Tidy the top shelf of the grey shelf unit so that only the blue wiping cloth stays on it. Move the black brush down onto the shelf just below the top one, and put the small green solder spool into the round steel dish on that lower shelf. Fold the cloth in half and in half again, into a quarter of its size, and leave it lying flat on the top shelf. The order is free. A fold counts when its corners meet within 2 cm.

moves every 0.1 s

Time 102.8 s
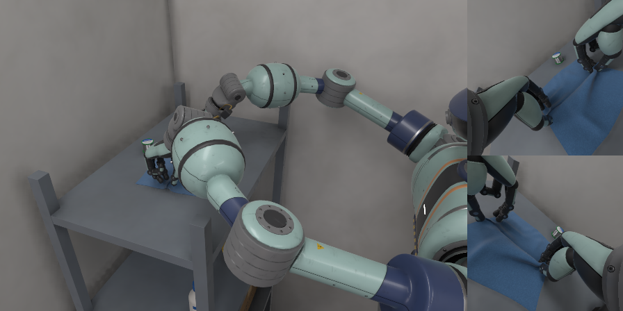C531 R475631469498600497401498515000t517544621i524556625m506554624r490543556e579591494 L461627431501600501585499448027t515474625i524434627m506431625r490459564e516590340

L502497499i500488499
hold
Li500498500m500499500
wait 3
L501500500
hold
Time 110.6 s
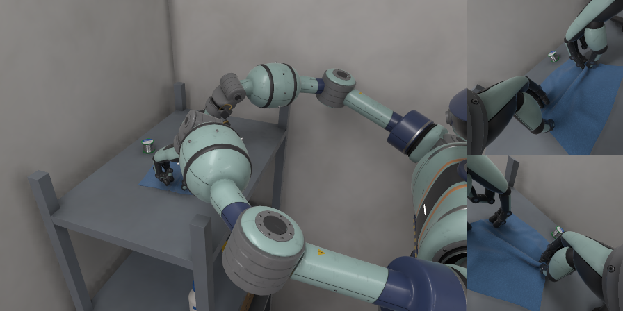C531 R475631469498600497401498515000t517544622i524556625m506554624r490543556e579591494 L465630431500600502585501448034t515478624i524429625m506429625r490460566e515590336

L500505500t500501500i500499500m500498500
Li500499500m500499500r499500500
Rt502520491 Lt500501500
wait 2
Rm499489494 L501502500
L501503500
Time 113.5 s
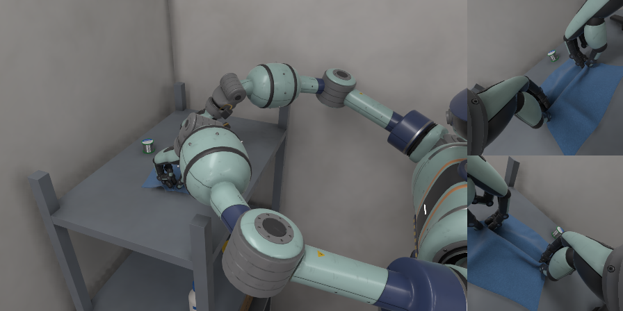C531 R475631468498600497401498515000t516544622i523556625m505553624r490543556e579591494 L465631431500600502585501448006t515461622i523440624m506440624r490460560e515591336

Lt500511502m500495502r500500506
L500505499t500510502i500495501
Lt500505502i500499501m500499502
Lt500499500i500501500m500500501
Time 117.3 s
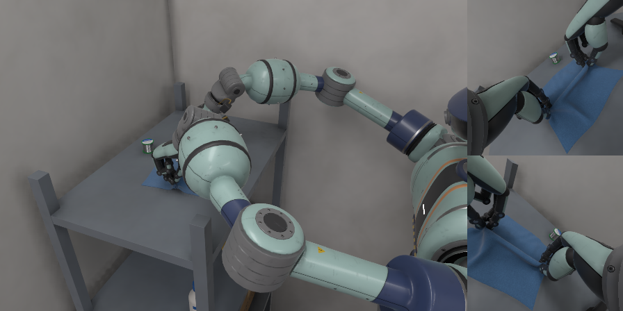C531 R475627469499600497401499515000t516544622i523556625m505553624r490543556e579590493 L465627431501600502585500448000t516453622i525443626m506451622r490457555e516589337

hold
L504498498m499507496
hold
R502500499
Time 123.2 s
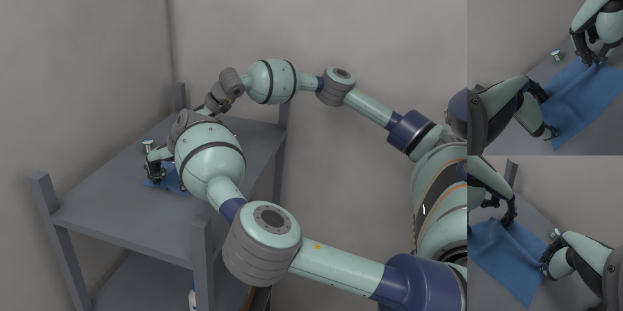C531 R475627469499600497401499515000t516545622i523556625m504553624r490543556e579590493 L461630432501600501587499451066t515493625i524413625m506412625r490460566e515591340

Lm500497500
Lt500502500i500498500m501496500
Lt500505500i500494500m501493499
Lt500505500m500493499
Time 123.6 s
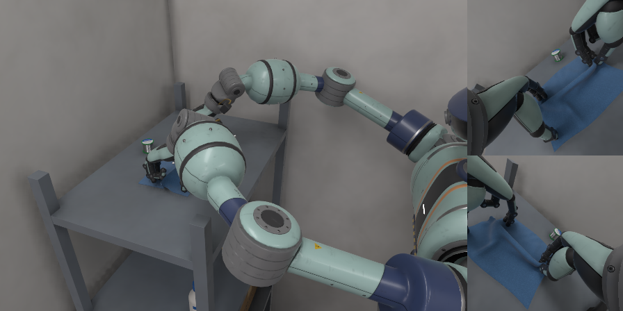C531 R475627469499600497401499515000t516544622i523556625m504553624r490543556e579590493 L461630432502600501587499451075t515497625i524409625m507405625r490460566e515591340

Lt500504500
Lt500503500i500498500m500500501
Lt500505500i500495500m500499501
Lt500506500i500494500m500497501
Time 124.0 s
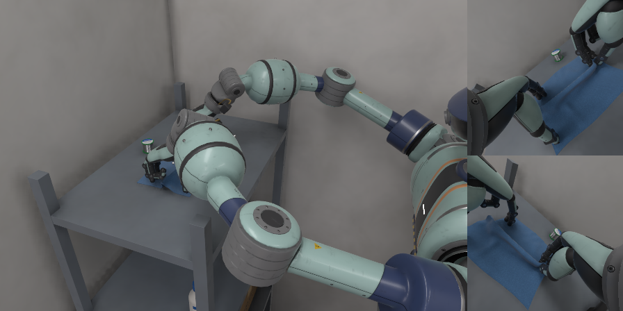C531 R475627469499600497401499515000t516544622i523556625m504553624r490543556e579590493 L461630432502600501587499451085t515503625i524403625m506403625r490460566e515591340

hold
hold
Lm500499500
Lm500499500
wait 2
L502496499501500500500
L502493499t500499500i500502500m500501500
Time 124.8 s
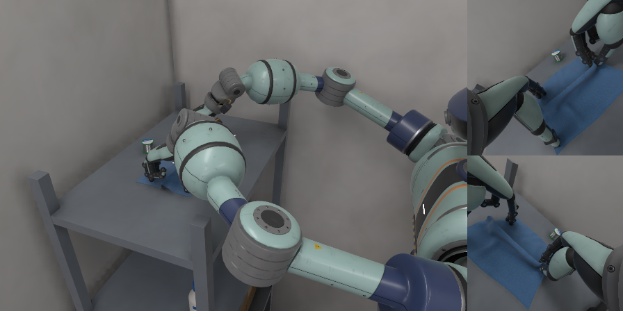C531 R475627469499600497401499515000t516544622i523556625m504553624r490543556e579590493 L461630432501600502587499451091t515506625i524401625m506400625r490460566e515591340

L501490500t500496500i500505500m500505500
L500490500t500493500i500508500m500508500
L499491501t500490500i500509500m500510500
L499494502t500490500i500510500m500511500
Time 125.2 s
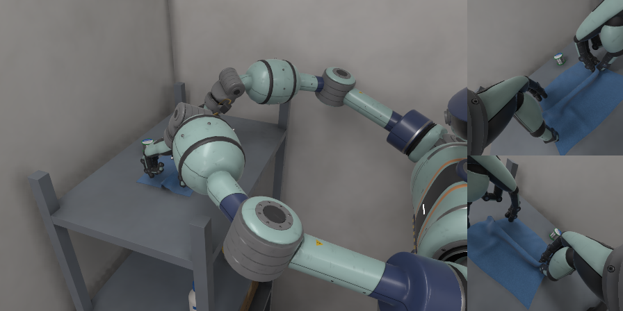C531 R475627469499600497401499515000t516544622i523556625m504553624r490543556e579590493 L460626433502600502587499451071t515496625i524411625m506410625r490460566e516590341

L499497502t500490500i500510500m500511500
L499499501t500490500i500511500m500511500
L499499500t500491500i500511500m500510500
L500499500t500491500i500511500m500511500
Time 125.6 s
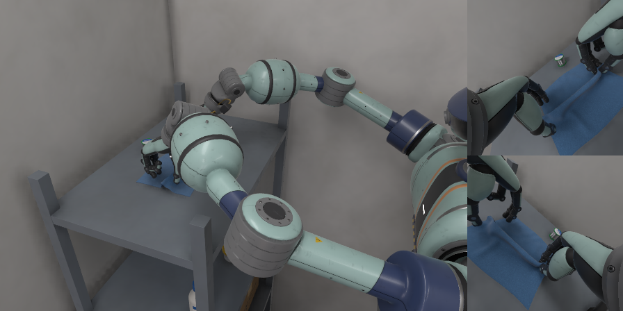C531 R475627469499600497401499515000t516545622i523556625m504553624r490543556e579590493 L458626434502600502587499451045t515485625i524425626m506424626r490460566e516590343

Lt500491500i500505500m500505500
Lt500497500i500504500m500505500
L502500499t500496500
L503501499t500497499i500503499m500502499
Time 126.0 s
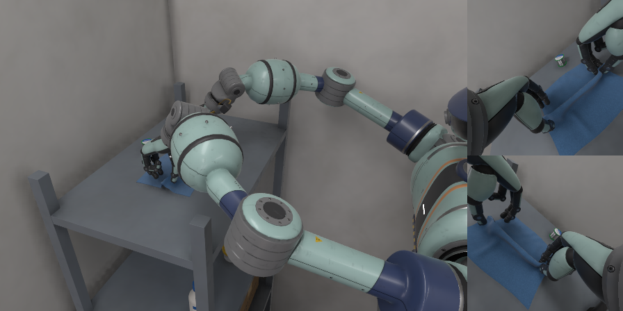C531 R475627469499600497401499515000t516545622i523556625m504553624r490543556e579590493 L458626434502600502587499451033t515478625i524431626m506430625r490460566e516590343

L503503499t501488497i499506498m500506498r500500498
L503504499t500499500i500499500m500501500r500500501
L502505499m500499501r500500501
L503506499
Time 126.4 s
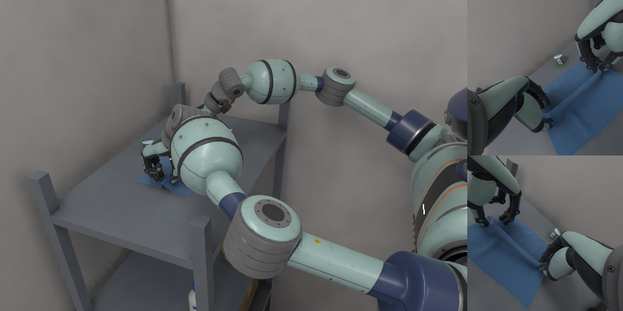C531 R475627469499600497401499515000t516545622i523556625m504553624r490543556e579590493 L458628434501600502587500451029t515475624i524431625m506431625r490460566e516591343

L503507499
L502506499
hold
hold
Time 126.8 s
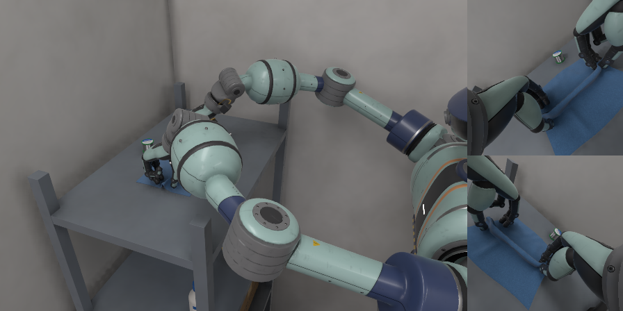C531 R475627469499600497401499515000t516545622i523556625m504553624r490543556e579590493 L458630434502600502587499451030t515476625i524430625m506431625r490460566e516592343

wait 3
L503500499
L503501499
L502502499
L502503499t500497500i500501500m500502500
Lt501494499i500502500m500502499
Lt502483496i499507499m500507498r500500498
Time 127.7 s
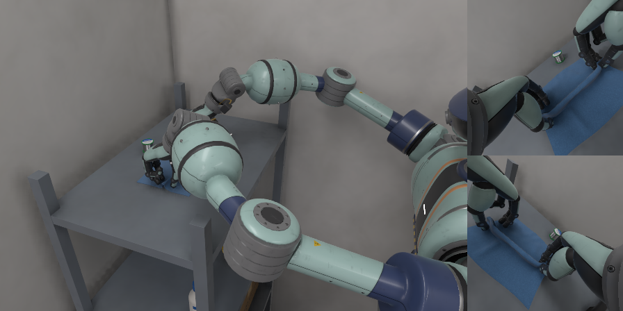C531 R475627469499600497401499515000t516544622i523556625m504553624r490543556e579590493 L459631434501600502587500451024t515472624i524432625m506433625r490460566e515592343

L502503499t503475492i498512497m500511496r500500497
Lt502478492i499512497m500511496
Lt501486494i499509497m499508497r500500497
L503501499t500495499i500504499m500503500r500500497
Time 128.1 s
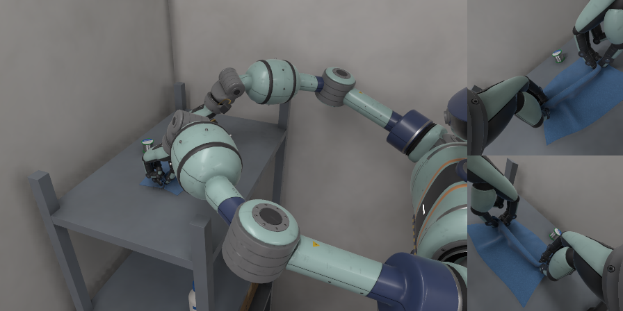C531 R475627469499600497401499515000t516544622i523556625m504553624r490543556e579590493 L458631434501600502587500451000t517454619i523441623m506443621r490460562e515592343

L503502499t499499501i500502500m500501501
Lt499503502i500501501m500499502r500499497
Lt499505502
Lt499504502r500500498
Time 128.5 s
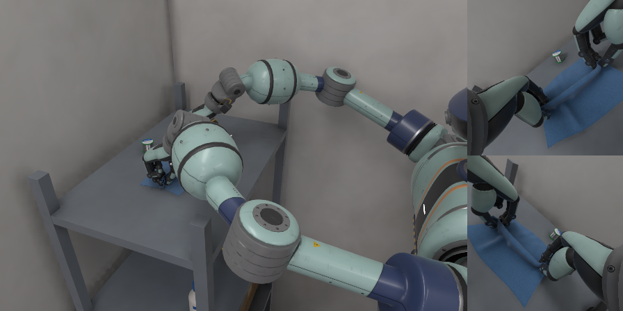C531 R475627469499600497401499515000t516545622i523556625m504553624r490543556e579590493 L459631434501600502587500451000t516457621i523442624m506443623r490459559e515592343

Lt499505502i500499501m500498501r500501501
L502503499t499508503i501497502m501497502r500501508
Lt499504502i501497501
L502503499t500494499i500501500m500502500r500499503
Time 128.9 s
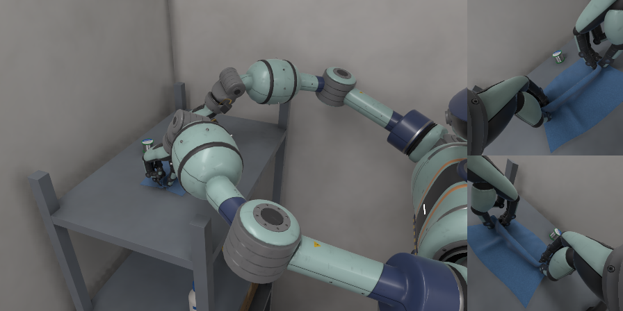C531 R475627469499600497401499515000t516544622i523556625m504553624r490543556e579590493 L459631434501600502587500451005t515461623i523441625m506442624r490460566e515592342

Lt501487496i499506498m499506498r500500497
Lt501487495r500500497
L502502499t502483492i499509497m500508496r500500497
Lt502482491m500509496r500500497
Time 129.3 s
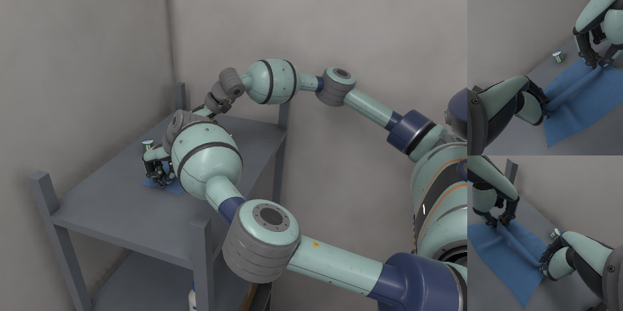C531 R475627469499600497401499515000t516544622i523556625m504553624r490543556e579590493 L458631434501600502587500451000t516456622i523443624m506445623r490460562e515592343

Lt502481491i498510496
Lt502480490m499509496r500499497
Li498511496m499510496r500499497
L502503499
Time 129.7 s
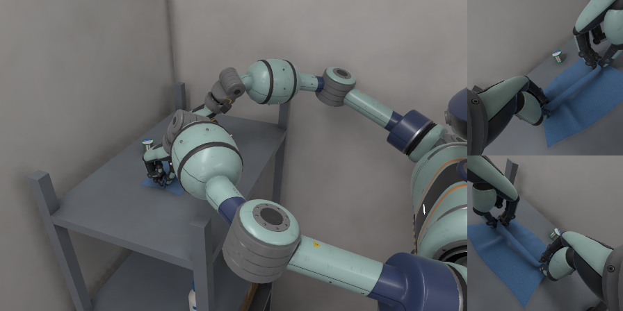C531 R475627469499600497401499515000t516544622i523556625m504553624r490543556e579590493 L459631434501600502587500451000t516456622i523443624m506446623r490459558e515592342

Lr500499498
Lt503479490
Lr500499499
Lr500499499
R502498500 L502501499
R501490499 L502494499
R501480499 L503485500500501500500i498512496
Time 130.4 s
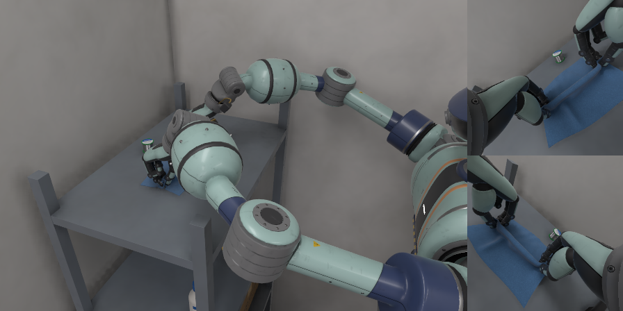C531 R475626469499600497401499515000t516544622i523556625m504553624r490543556e579589492 L458630434502600502587499451000t516456622i523443624m506446624r490457556e516592343

R504471496500501500500 L505474499500502500500m500510495
R509467493 L510469495500502499500
R519470486500501498500e495488487 L520472486499502497500t502478489
R529477478499501495500e499487490 L530479477498501496500
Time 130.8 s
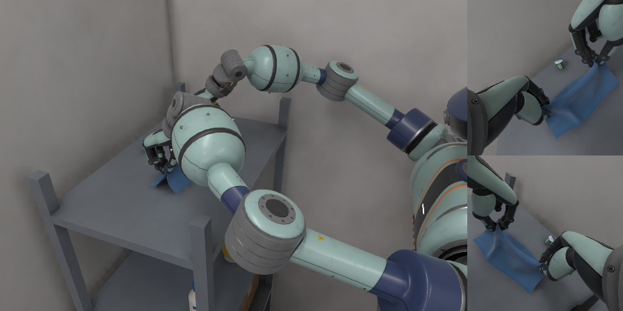C531 R478614467500600497401501516000t516544622i523556625m504553624r490543556e580583490 L462620432503600501586498448000t516456622i524444625m507446624r490457556e517587341

R536484472499500494500 L536484472497501495500
R539489470499500494500 L540488470497501495500
R541490470499500494500 L541489470497500494500
R542489469499500494500e502491496 L541489470496500494500
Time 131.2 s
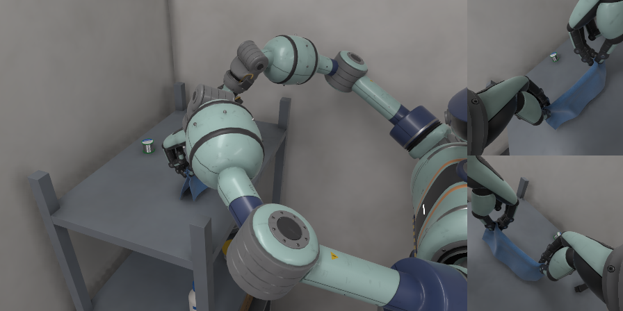C531 R493608454508600496402509517000t516544622i523556625m504553624r490543556e585578492 L477614420510599497585490448000t516456622i524444625m507446624r490457556e518583328

R541489469499500493500e501490494 L541488470496500494500
R541489468499500493500e500491493 L542490469497500494500
R540492467499500494500e499493493 L541493467497500494500
R538497468499500495500e498496494 L538498467497500495500
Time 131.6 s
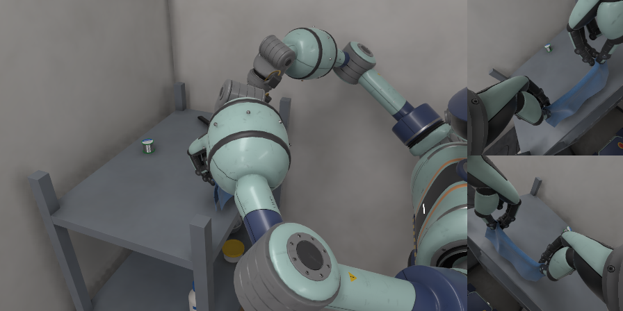C531 R510605441517598495403517517000t516544622i523556625m504553624r490543556e590572491 L494611406517598493584481448000t516456622i524444625m507446624r490457556e521580315

R536502470e498498496 L535503470
R533507473e497500498 L533508473
R528513476e496503499 L529513476
R522518480e493506499 L524517480
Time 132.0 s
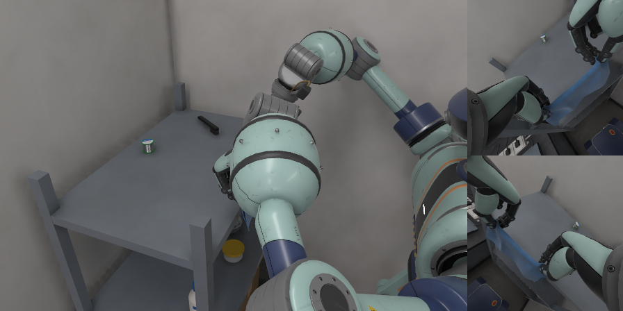C531 R523607430519598494403519517000t516544622i523556625m504553624r490543556e592569491 L507614395519598491583479449000t516456622i524444625m507446624r490457556e523581303

R513520487e492509500 L514519488
R505517495 L506517496
R501510499 L502510500
R501503501499500499500 L501503501
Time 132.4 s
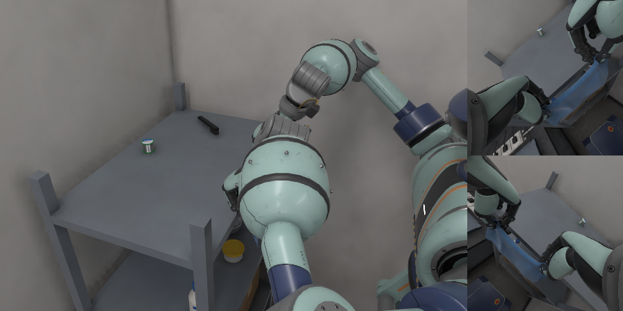C531 R526615426519598494403520517000t516544622i523556625m504553624r490543556e591571492 L511621391520598491583479449000t516456622i524444625m507446624r490457556e524584299

hold
hold
hold
hold
